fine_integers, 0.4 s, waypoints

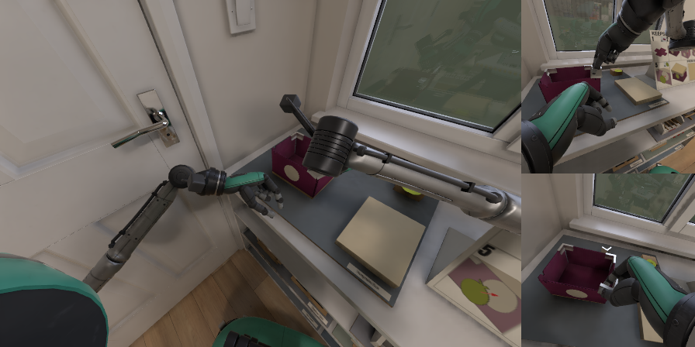R 520 3 144, 28 31 -91, 76 -65 2, 0, tips 18 38 124, 17 54 125, 7 45 63, -10 43 56, -22 42 51. L 404 81 92, -22 -67 -71, -80 54 -26, 5, tips 15 -32 125, 15 -61 125, 6 -44 74, -10 -40 66, -22 -39 60. Base. Camera 177 25 458, 65 24 -72, 28 -96 -6
51978,314,14397,-26452,-12341,-5938,0,1754,3840,12437,1681,5442,12535,658,4467,6314,-1011,4339,5572,-2188,4199,5120,40438,8100,9196,10559,-22696,7494,512,1513,-3246,12454,1547,-6132,12529,639,-4384,7423,-996,-3984,6600,-2151,-3861,5981,0,0,0

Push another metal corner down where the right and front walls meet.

51786,258,14197,-26346,-12542,-5930,21,1912,5224,12000,1914,4095,12037,656,4469,6305,-1024,4370,5547,-2120,4110,5200,40353,8088,9199,10514,-22682,7484,595,1664,-3173,12453,1535,-6121,12527,608,-4392,7345,-1000,-3976,6602,-2107,-3914,5939,-3,-1,-1
